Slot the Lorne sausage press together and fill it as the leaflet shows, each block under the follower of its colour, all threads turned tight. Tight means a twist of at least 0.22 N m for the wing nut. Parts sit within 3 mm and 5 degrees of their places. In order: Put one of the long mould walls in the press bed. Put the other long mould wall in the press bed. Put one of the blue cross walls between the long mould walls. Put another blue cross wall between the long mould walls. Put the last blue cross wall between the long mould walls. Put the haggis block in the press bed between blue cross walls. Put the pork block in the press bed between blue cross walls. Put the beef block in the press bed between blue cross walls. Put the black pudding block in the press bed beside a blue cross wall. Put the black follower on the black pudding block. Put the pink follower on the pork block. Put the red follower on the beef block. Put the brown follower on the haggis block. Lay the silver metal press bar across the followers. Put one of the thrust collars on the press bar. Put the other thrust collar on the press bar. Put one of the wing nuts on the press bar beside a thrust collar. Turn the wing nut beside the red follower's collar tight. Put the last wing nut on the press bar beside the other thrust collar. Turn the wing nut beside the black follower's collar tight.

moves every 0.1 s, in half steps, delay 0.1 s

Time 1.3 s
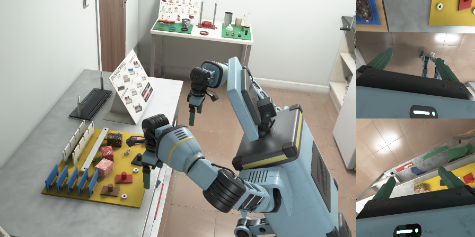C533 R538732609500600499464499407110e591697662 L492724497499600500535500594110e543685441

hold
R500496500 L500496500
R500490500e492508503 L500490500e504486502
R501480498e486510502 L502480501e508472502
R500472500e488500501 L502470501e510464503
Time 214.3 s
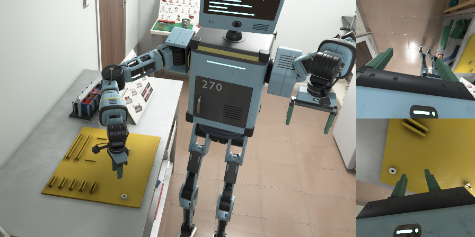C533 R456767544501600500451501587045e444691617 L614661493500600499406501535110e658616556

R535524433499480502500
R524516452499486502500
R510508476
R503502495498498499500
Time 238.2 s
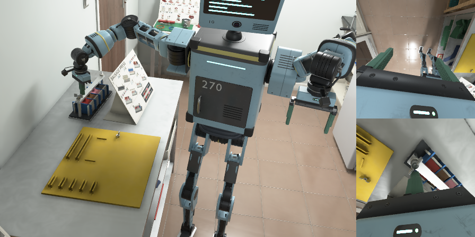C533 R393748679500600500432500573000e454663716 L614661493500600499406500535110e658616556

R481500457500476500500
R465500472498476499500
R458500486498474499500
R458500508500474500500e485518481
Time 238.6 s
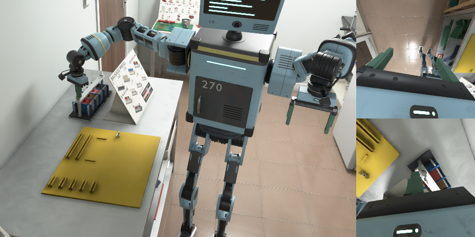C533 R388748672500600500419500559000e450664711 L614661493500600499406500535110e658616556

R465500525500476500500
R479502539500476500500
R498502546500474500500
R517500542500474500500
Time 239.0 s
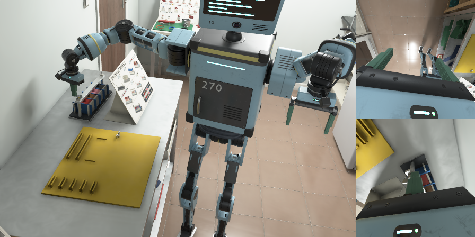C533 R383748677501600500409501542000e448667708 L614661493500600499406500535110e658616556

R533500537502476501500
R541500516502476501500
R543500494500476500500
R537500476501474498500
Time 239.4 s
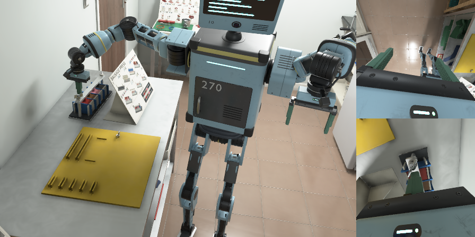C533 R389748683499600500403499524000e453665714 L614661493500600499406500535110e658616556

R523500462501474498500e499504502
R502502454499474497500
R485502454498474499500
R470502470500476500500
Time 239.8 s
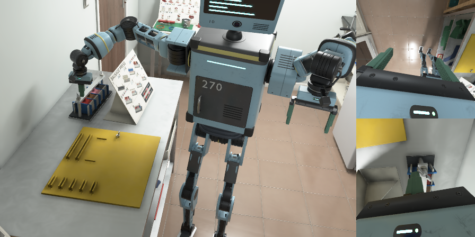C533 R392748675500600500400500504000e453665715 L614661493500600499406500535110e658616556

R461498485500476500500
R458498504500474500500
R462500523500474500500
R477502538500476500500
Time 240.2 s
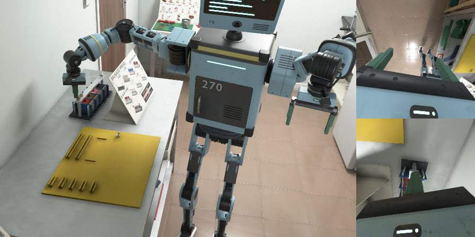C533 R385748673500600500401500484000e448667709 L614661493500600499406500535110e658616556

R494500544500476500500
R514500545500476500500e522500527
R529500537500474500500e530498535
R540502518502474501500
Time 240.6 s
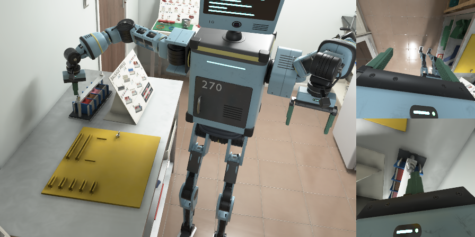C533 R384748680500600499406500466000e450667711 L614662493500600499406500535110e658616556

R547502510503476499500
R543498485501474498500
R528496469501474498500
R512490475501474498500
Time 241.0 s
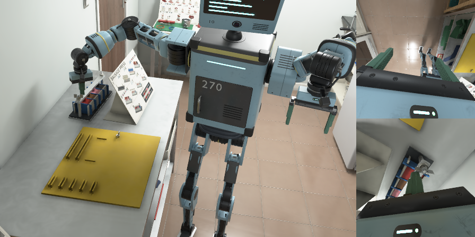C533 R393748681499600500415499448000e455665717 L614661494500600499406500535110e658616556

R500482491499476497530
R479482497499476497500
R462490495500476500500
R471498495500486500500e484514483
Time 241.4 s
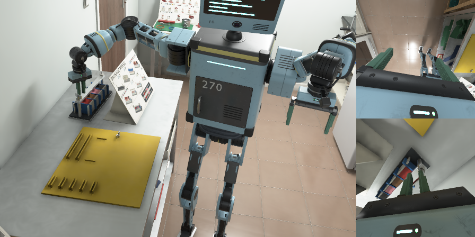C533 R390745678500600500426500433023e454664716 L614661493500600499406500535110e658616556

R488500496
R498500499500500500500
hold
hold
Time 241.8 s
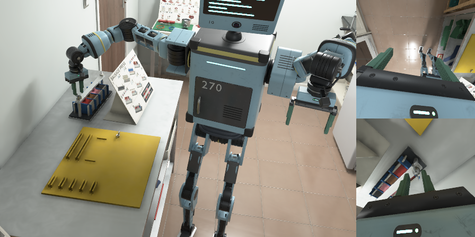C533 R388745677500600500429500430030e452666713 L614661493500600499406500535110e658616556

hold
hold
R500504500500512500500
R500508500500522500500
R498508499500528500500
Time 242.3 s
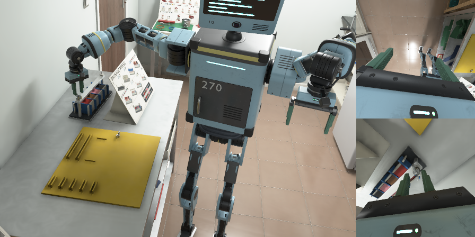C533 R388745677500600500426500432030e452666713 L614661493500600499406500535110e658616556

R497512501500528500500
R499524502500518500500
R500534500
R500526500
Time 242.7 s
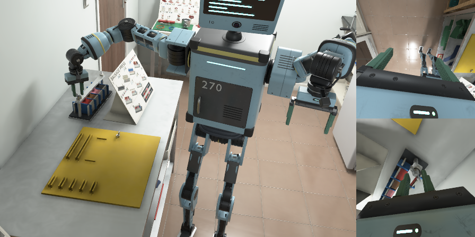C533 R388749678500600500415500447030e451666712 L614661493500600499406500535110e658616556

hold
hold
R500498500500500500470
hold
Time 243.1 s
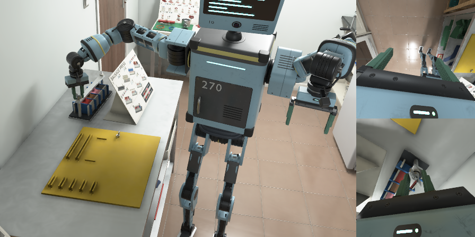C533 R387752677500600500415500447030e450667711 L614661493500600499406500535110e658616556

hold
hold
R500500500500506500500
R500500500499538502500e501504503
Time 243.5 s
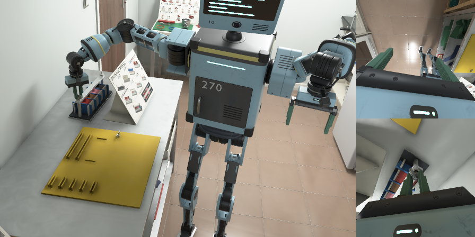C533 R387752678500600500415500447016e450667711 L614661493500600499406500535110e658616556

R500500500499572502500
R500500500499588502500
R500500500501590503500e498496499
R500500500501588503500
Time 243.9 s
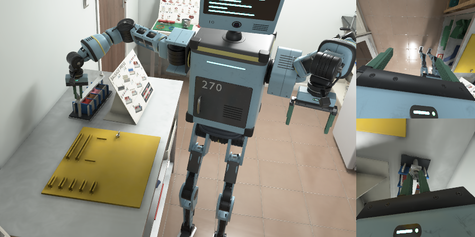C533 R387752678500600500400500490016e450666711 L614661493500600499406500535110e658616556

R500500500499588502500
R500500500499590502500e497496496
R500500500501590503500
R500500500501590503500e500498500
